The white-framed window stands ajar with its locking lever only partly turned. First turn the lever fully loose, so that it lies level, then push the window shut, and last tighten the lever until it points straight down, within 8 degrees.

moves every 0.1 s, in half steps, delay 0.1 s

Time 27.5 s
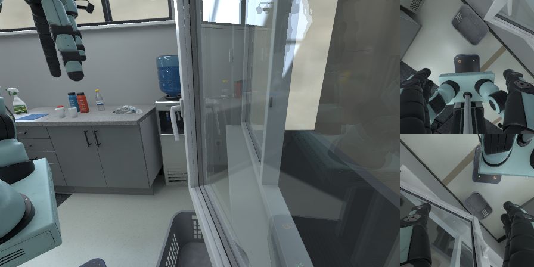C521 R434500350500600500437500578152t500408677i515590678m485590678e375460291 L398491421500600500563500422152t500592677i515409678m485409678e315453433

hold
R502502504498500499500t500504500i500497500m500497500 L496500502
R503506510498500496500t500507500i500493500m500493500 L490498507
R504512518495500494500t500510500i500490500m500490500 L480496513
R505516524493502490500t500510500i500489500m500489500 L471496515
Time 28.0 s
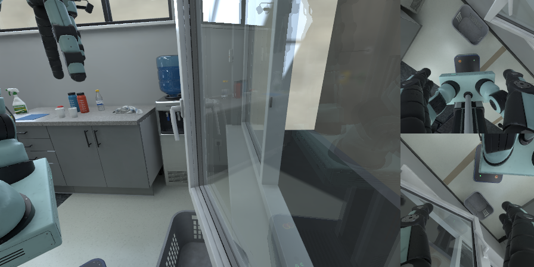C521 R435501351502600498437503578145t500415677i515583679m485583679e376460291 L396491422500600500563500422152t500592677i515409678m485409678e313453434

R509522532491504486500t500509500i500490500m500490500 L460494520
R510528540489504484500t500507500i500490500m500490500 L451492525
R512532547489504482500t500506499i500490499m500490499 L447490530
R514536551490504480500t500506499i500490499m500490499 L447490530
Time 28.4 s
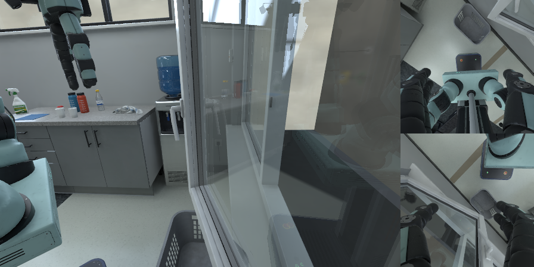C521 R438507359513599490441516579122t500425677i515570678m485570678e379459295 L386490427501600500563499422152t500592677i515409678m485409678e304453438

R514536551490504477500t500507500i500489500m500489500 L447490530
R514538551493504477500t500508500i500489500m500489500 L445490529
R514538551493504477500t500508500i500489500m500489500 L445492529
R514538551494504478500t500508500i500488500m500488500 L447492527
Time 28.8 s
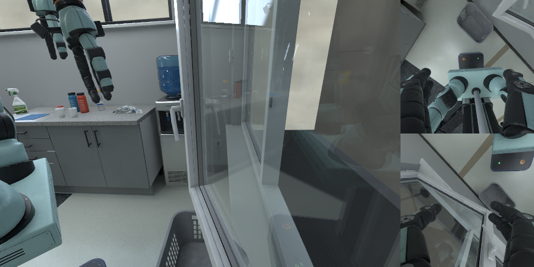C521 R441515370529594482447532579100t500434677i515557678m485557678e385457302 L374488434501600500563499422152t500592677i515409678m485409678e293454443

R514538551495502476500t500508500i500488500m500488500 L448492529
R514538551495502476500t500509500i500488500m500488500 L452492527
R514538551498502476500t500509500i500495500m500495500 L455492523
R517538550500502477500t500509500i500495500m500495500 L460494523
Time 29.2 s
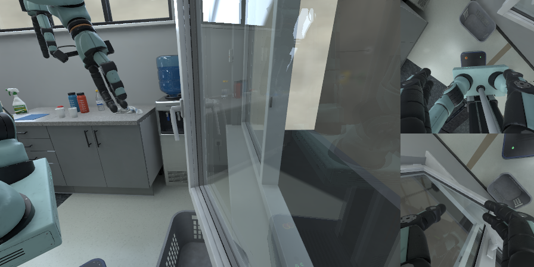C521 R445523381544587477456543579078t500444677i515545678m485545678e392456311 L364486440501600500563499422152t500592677i515409678m485409678e284456447

R515538549500502477500t500509500i500496500m500496500 L467496517
R515538549501500476500t500510500 L475496513
R515538549501500476500t500503500i500497500m500497500 L480496513
R514538551503500477500t500513498i500489498m500489498 L484498508
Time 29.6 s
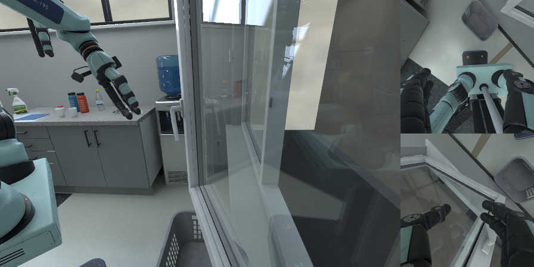C521 R449531391558578476465551579064t500454677i515541678m485541678e399456323 L358485443501600500563499422152t500592677i515409678m485409678e279457448

R514538551504498475500t500502500i500499500m500499500 L489498504
R515538549504496475500t500504500i500498500m500498500
R515538546504496475500t500498501i500505501m500505501
R515538546505494476500
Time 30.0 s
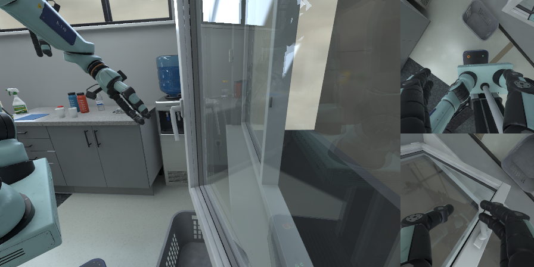C521 R453539402572566478474555580056t500459676i515538678m485538678e406457336 L356485444500600500563500422152t500592677i515409678m485409678e278457449

R513536542504494478500
R511530538505494481500
R509526532505494484500
R508522526502494487500
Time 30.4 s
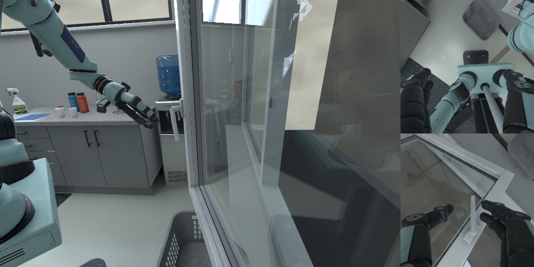C521 R456546411581556483479556580060t500458677i515540678m485540678e410460348 L356485444500600500563500422152t500592677i515409678m485409678e278457449

R507516520503496490500
R504510515503496492500
R502506507
R502502501
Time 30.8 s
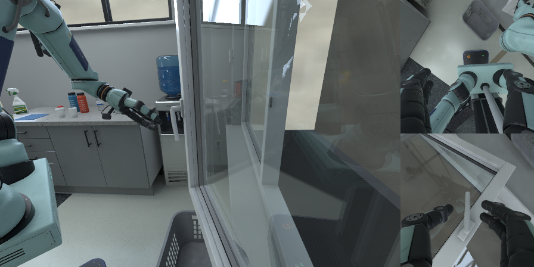C521 R457548414585551486480556581060t500458677i515540678m485540678e411461353 L356485444500600500563500422152t500592677i515409678m485409678e278457449

hold
hold
R503502500
R517510498498500499500t500504500i500496500m500496500
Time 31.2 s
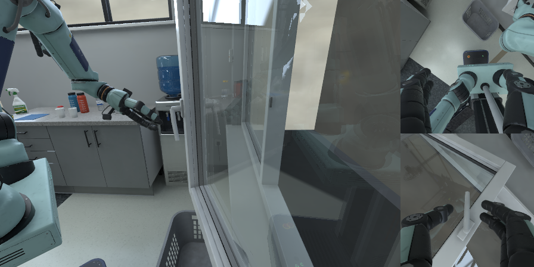C521 R457548414585551486480556581060t500458677i515540678m485540678e411462353 L356485444500600500563500422152t500592677i515409678m485409678e278457449

R534520495t500505500i500495500m500495500
R548530493t500505500
R554532491t500505500i500495500m500495500
R552530491t500505500i500495500m500495500
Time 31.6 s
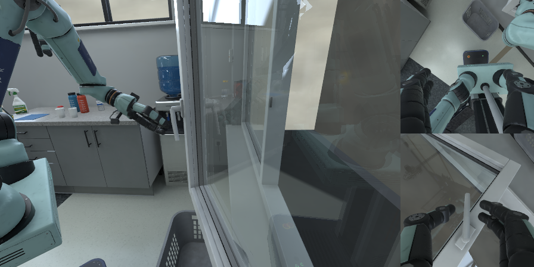C521 R466554413585551485480556580050t500463677i515535678m485535678e415464354 L356485444500600500563500422152t500592677i515409678m485409678e278457449

R545526494t500505500i500495500m500495500
R531520496t500505500i500495500m500495500
R521514496t500505500i500495500m500495500
R510506497t500505500i500495500m500495500 L500500500
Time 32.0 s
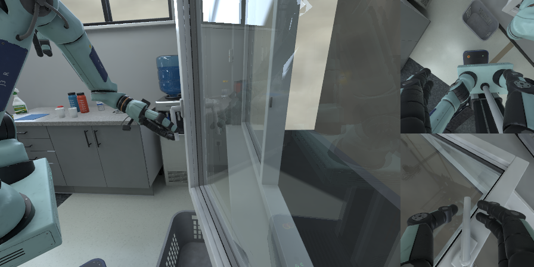C521 R474559412585551485480556580037t500470677i515529678m485529678e419466354 L356485444500600500563500422152t500592677i515409678m485409678e278457449

Rt500505500i500495500m500495500
Rt500505500i500495500m500495500
Rt500505500i500495500m500495500
Rt500505500i500495500m500495500
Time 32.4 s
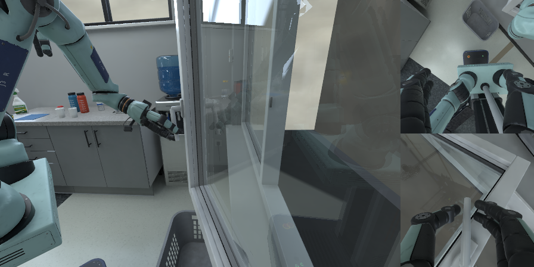C521 R474559412585551485480556580026t500476677i515524678m485524678e419466354 L356485444500600500563500422152t500592677i515409678m485409678e278457449

Rt500505500i500495500m500495500
Rt500505500i500495500m500495500
Rt500505500i500495500m500495500
Rt500501500i500495500m500495500
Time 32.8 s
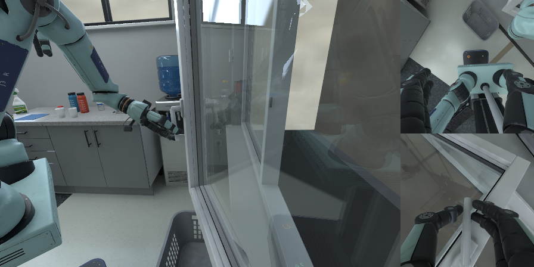C521 R474559411585551485480556580015t500481677i515518678m485518678e419466354 L356485444500600500563500422152t500592677i515409678m485409678e278457449

R502500501i500495500m500495500
Ri500495500m500495500
Ri500500499m500495500
Rt500502499i500499499m500499499
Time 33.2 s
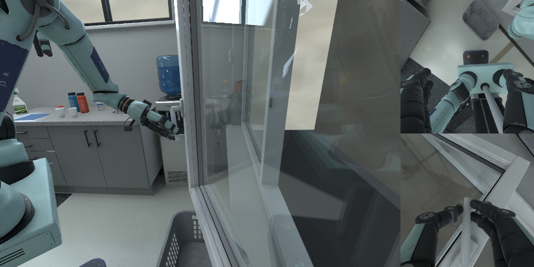C521 R474559412585551486480556580012t500480677i515515678m485514679e419466354 L356485444500600500563500422152t500592677i515409678m485409678e278457449

Rt500513495i500491496m500492496
Rt500523489i500483493m500484492
Rt500530485i500477490m500478490
hold
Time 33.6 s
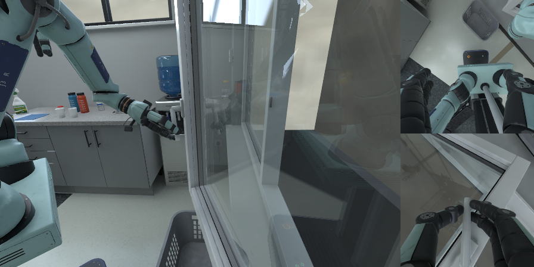C521 R474559411585551485480556580008t500483676i515514677m485512677e419466354 L357485444500600500563500422152t500592677i515409678m485409678e278457449

Rt500528486
hold
hold
L500500500
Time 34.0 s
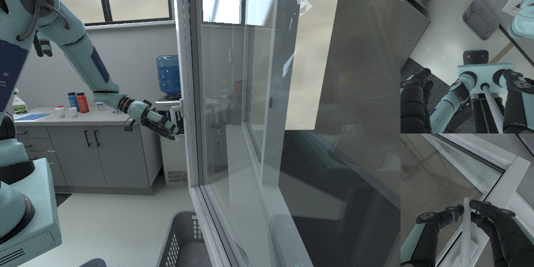C521 R474559411585551485480556580007t500483676i515513677m485512677e419466354 L357485444500600500563500422152t500592677i515409678m485409678e278457449

R499498502
hold
hold
R500496497497500498500
